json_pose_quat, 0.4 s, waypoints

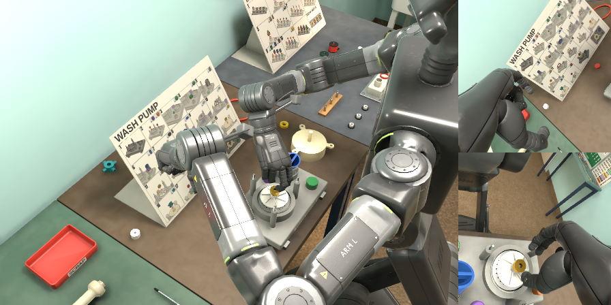R 269 45 975, 0 0 -100, -71 71 0, 37, tips 15 21 124, 23 73 126, 6 73 126, -10 40 66, -21 39 60. L 417 254 1143, 1 0 -100, -77 64 -1, 41, tips 15 -8 117, 15 -85 118, 6 -43 74, -10 -40 66, -21 -39 59. Base. Camera 100 855 1927, 24 -65 -72, -94 -35 1
{"right": {"position": [0.269, 0.045, 0.975], "rotation": [0.000, 0.384, -0.923, -0.002], "gripper": 0.037, "thumb": [0.015, 0.021, 0.124], "index": [0.023, 0.073, 0.126], "middle": [0.006, 0.073, 0.126], "ring": [-0.010, 0.040, 0.066], "little": [-0.021, 0.039, 0.060]}, "left": {"position": [0.417, 0.254, 1.143], "rotation": [0.002, -0.425, 0.905, -0.003], "gripper": 0.041, "thumb": [0.015, -0.008, 0.117], "index": [0.015, -0.085, 0.118], "middle": [0.006, -0.043, 0.074], "ring": [-0.010, -0.040, 0.066], "little": [-0.021, -0.039, 0.059]}, "base": [0.000, 0.000, 0.000]}

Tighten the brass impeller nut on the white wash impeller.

{"right": {"position": [0.269, 0.046, 0.957], "gripper": 0.034, "thumb": [0.015, 0.022, 0.124], "index": [0.023, 0.073, 0.125], "middle": [0.006, 0.072, 0.126], "ring": [-0.010, 0.041, 0.065], "little": [-0.022, 0.040, 0.058]}, "left": {"index": [0.015, -0.086, 0.118], "middle": [0.006, -0.044, 0.073], "little": [-0.022, -0.040, 0.058]}, "base": [0.000, 0.000, 0.001]}
